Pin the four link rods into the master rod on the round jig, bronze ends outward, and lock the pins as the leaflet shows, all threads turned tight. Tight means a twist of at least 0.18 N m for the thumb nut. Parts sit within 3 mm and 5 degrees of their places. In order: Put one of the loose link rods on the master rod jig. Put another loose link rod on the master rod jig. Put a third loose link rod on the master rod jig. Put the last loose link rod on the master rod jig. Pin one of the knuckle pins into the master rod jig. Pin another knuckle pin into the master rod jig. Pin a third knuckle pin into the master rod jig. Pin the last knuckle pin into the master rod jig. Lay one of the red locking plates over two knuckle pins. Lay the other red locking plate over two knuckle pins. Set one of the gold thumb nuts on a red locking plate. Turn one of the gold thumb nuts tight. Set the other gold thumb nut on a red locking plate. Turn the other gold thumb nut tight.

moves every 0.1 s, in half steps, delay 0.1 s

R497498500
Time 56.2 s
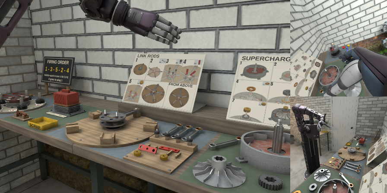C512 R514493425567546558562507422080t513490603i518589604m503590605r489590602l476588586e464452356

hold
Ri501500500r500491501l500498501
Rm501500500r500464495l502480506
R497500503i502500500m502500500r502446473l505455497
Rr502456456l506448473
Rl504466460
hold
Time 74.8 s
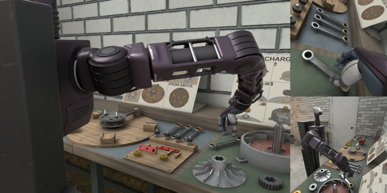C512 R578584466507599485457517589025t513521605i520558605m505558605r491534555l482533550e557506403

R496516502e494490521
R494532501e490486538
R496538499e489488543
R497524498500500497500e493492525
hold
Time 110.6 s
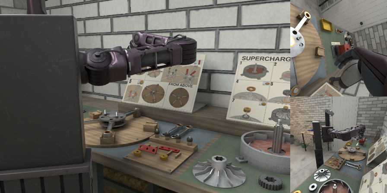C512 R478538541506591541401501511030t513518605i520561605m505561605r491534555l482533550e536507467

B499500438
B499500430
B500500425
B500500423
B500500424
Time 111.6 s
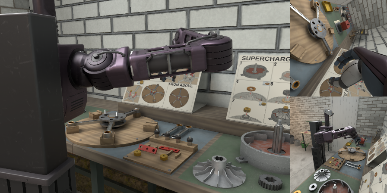C512 R528537504524591534416501555030t513518605i520561605m505561605r491534555l482533550e546507413

hold
hold
hold
R496528502498500501500 B500500499
R496558502
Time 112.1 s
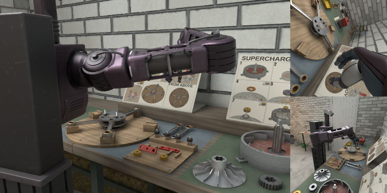C512 R530538501525591533418501557030t513518605i520561605m505561605r491534555l482533550e546508410

R497594503497500503500
R497612504495500504500
R496626506494500505500
R495628504494500505500
R495620504495498504500
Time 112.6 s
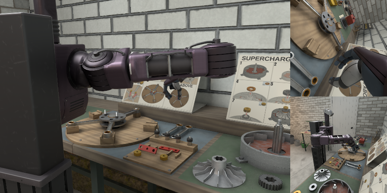C512 R530562501522593530418501558030t513518605i520561605m505561605r491534555l482533550e547513413

R496604502
R496580502
R498560501e502520514
R497534499e503516505
R497514499e502512499
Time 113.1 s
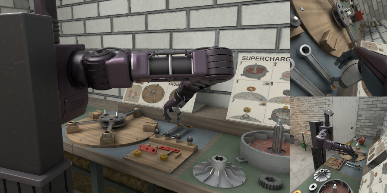C512 R530583502520594528418500557030t513518605i520561605m505561605r491534555l482533550e547517417

R498500501500502500500
hold
hold
hold
R497514499
R496532497
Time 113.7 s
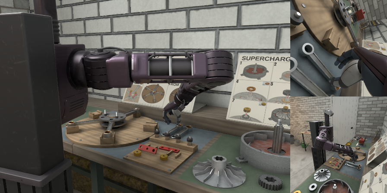C512 R530584502520594528418500558030t513518605i520561605m505561605r491534555l482533550e547517418

R496542497
R497540499500498500500
R497526499
hold
hold
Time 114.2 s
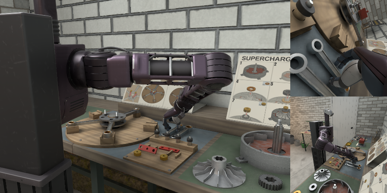C512 R529592502520594528418500557029t513518605i520561605m505561605r491534555l482533550e548520420

hold
Rt499506500i500495500m500496500
hold
Rm500496500
Rt500505500i500495500m500496500
R498500501t500505500i500495500m500496500
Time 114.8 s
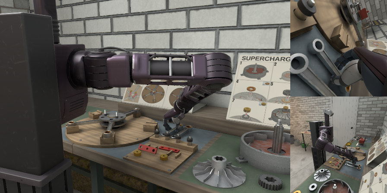C512 R529592501520594528418500557020t512524605i520556605m505557605r491534555l482533550e548520420

Rt500505500i500495500m500496500
Rt500505500i500495500m500496500
Rt500500499i500494500m500496500
Rt500500499i499499499m500498500
Rt501510497i499496498m500498499
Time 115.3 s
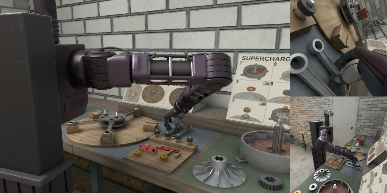C512 R529592502520594528418500557012t512526605i521551606m506552605r491534555l482533550e548520420

Rt502518495i498494498m499496498r500500498l501500498
Rt502522492i499491497m499493496
Rt502520493r500500498
Rr500500498l501500498
R497494499t501513496i499493498m500495498r500500498
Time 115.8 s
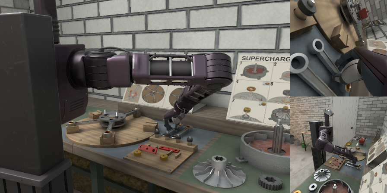C512 R529592502520594528418500557010t512529605i520551605m505552605r491534553l482533548e548520420

R497468499r500500498l500500498
R496434502r500500498l500500498
R489396505502498499500t501516494i498492497m500494497r500500498
R479374507502494499500t501515495r500500498l500500498e497470479
R456370520502484499500t502516494m500493497r500501498e499464503
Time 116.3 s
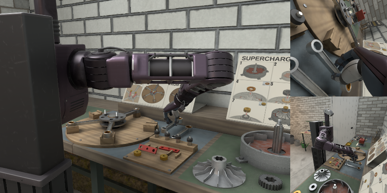C512 R529579502520594529417500556010t512529605i520551605m505552605r492534550l482533545e547516416

R431380532503474496500t502518494i498491497m499492497l500501498e499458531
R408398545505464496500t502519493
R394414552505458496500r500501499
R385436556504456494500l500501499
R376452560506452493500e476458610
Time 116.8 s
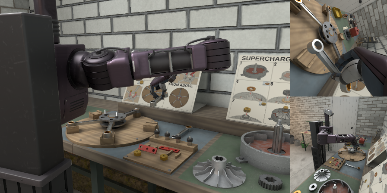C512 R510554511514592536406501534010t512529605i519552606m505552605r492535548l482534543e546506430

R372468562506450493500e466462617
R370476563504450494500e455470622
R369482561504450494500e447482622
R369486561505450496500e436496623
R372490562506450499500e430508614
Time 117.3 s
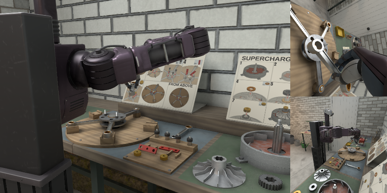C512 R480547526504591542400507494010t512529605i519552606m505552605r492536547l482535543e535499460

R372494562507448506500e423520609
R372500562511448510500e418536602
R374508561514446516500e413550593
R388526554517452518500e419562577
R410546544517460518500
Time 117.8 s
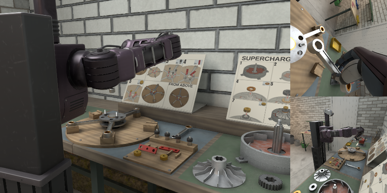C512 R449548541479587545412503453010t512529605i519552606m505552605r492536547l482535543e515508483

R444564526513476514500
R470570512508488507500
R490568502504496503500t501518493i499490496m500491496r500501499
R497564499e495536503
R499562498e497532499
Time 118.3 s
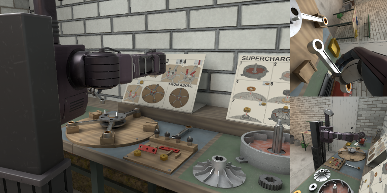C512 R439563547464581547420500440010t512529605i520551605m505552605r492536547l482535542e508522488

R499560498e496532500
R499558498e494534501
R499554498e495530498
R498534496
hold
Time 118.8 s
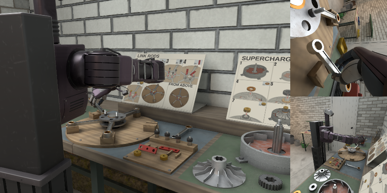C512 R439577547465581547420500440009t512529605i520551605m505552605r492536547l482535542e507529488

R497498499
hold
R497498499
R501498497498500501500
R505496496497502504500
R508494494495502504500
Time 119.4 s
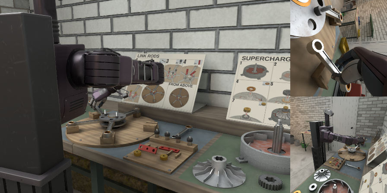C512 R439578546464581546420499440009t512529605i520551605m505552605r492536547l482535542e507530488

R507496492
R504498489
R504498489
R503496492
R502494495
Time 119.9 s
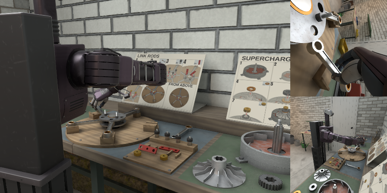C512 R441577545463581545420497441009t512529605i520551605m505552605r492536547l482535542e510530486

R498494496499500498500
R497494499496500497500
R496498500493500494500
R496506500487500491500
R497512499483500488500
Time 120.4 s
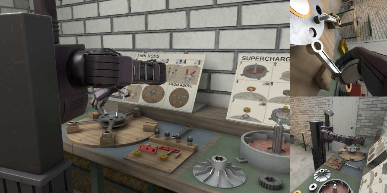C512 R441577544465583543420497441009t512529605i520551605m505552605r492536547l482535542e509529487

R497514499482500486500
R499516498482500484500
R498516496482500484500
R500512496485500487500
R499506498
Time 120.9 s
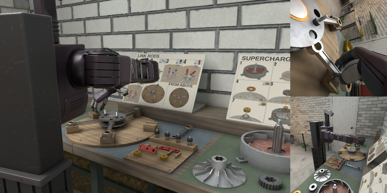C512 R441582544476593528419497441009t512529605i520551605m505552605r492536547l482535542e501528491

R499500498
hold
hold
hold
hold
R504502489496502497500
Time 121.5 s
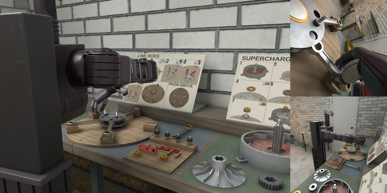C512 R442582544477593528419498441009t512529605i520551605m505552605r492536547l482535542e500528492

R511506482492502497500
R514504478
R512500479e519492493
R507498486
hold
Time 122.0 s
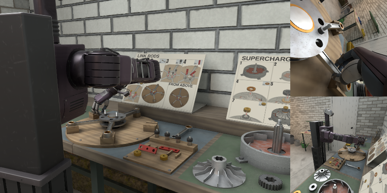C512 R444583540478594525419496442009t512529604i520551605m505552605r492536547l482535542e504527490

hold
Rt502517494i499491497m499490495
hold
R499500498t501509498i499495499m500495498
Rt500501500i499500500m501500500
Rt500498500i500502500m501502500
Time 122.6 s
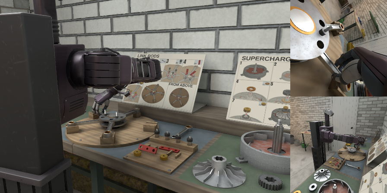C512 R445583540478594525419496442011t511528605i520552605m505552605r492536547l482535542e504527490

Rt500496500i500504500m500504500
Rt500489499i500510500m500510500r500500501l500500501
Rt501490499r500497503l500499502
Rt501494500i500505500m500504500r500499504l501498505
Rt501498500r500498506l500499503
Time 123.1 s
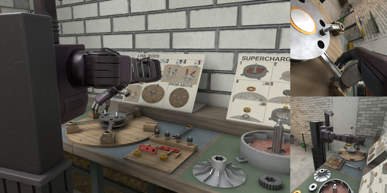C512 R445583540478594524419496442031t512518604i520562606m506562605r492534549l482534545e504527490

Ri500499500l500500502
Rr500499504l500500501
R497484499
R499456498502502499500l500500501
R513428494505512496500r500500501l500500501
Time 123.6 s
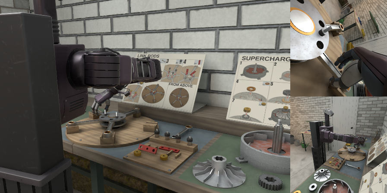C512 R445580540478594525419497442030t512518604i520561606m505561605r492534555l482533547e505525490

R537412485511528490500l500500501
R567414469515540489500l501500503e591414440
R591426453513544490500l501500502e602416417
R605444442510542493500e598430403
R612462437506536495500e593458392
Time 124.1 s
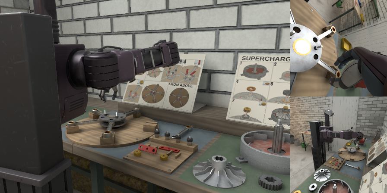C512 R459563534493593537407507465030t512518604i520561606m505561605r492534555l482533550e520511480

R614486436505534497500e584480388
R612514437504532498500e574500388
R608540439502534499500e562516392
R605558442500534500500e550528399
R605562447498538501500e540532402
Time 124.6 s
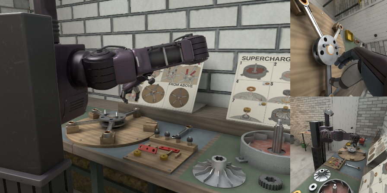C512 R489566518507591541400509496030t512518604i520561606m505561605r492534555l482533550e542508449

R608556447497542504500e534532398
R616540446495548504500e526526395
R620524444496548506500
R621512443496548506500
R621506442497546508500
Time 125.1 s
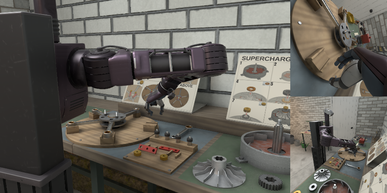C512 R514575507516592535404505529030t512518604i520561606m505561605r492534555l482533550e547513429

R615508444497544508500
R603514452499538507500
R576528465500528504500
R540542481499516503500
R513540494
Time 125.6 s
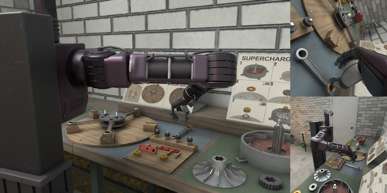C512 R539580495519594528418500557030t512518604i520561606m505561605r492534555l482533550e547518409

R500524500
hold
hold
hold
R496516502
R496532502
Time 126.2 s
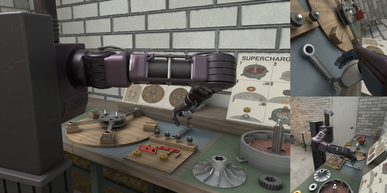C512 R539584495520594528418500557030t512518604i520561606m505561605r492534555l482533550e547519410

R496544502
R496542502
R498528501
hold
hold
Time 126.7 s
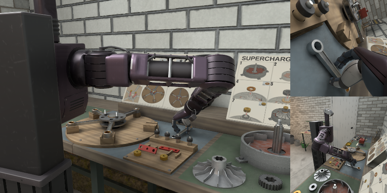C512 R539592495520594528418500557030t512518604i520561605m505561605r492534555l482533550e547520413

Rt500505500i500495500m500495500
hold
Rt500505500i500494500m500495500
Rt500504500i500494500m500495500
Rt500504500i500494500m500495500
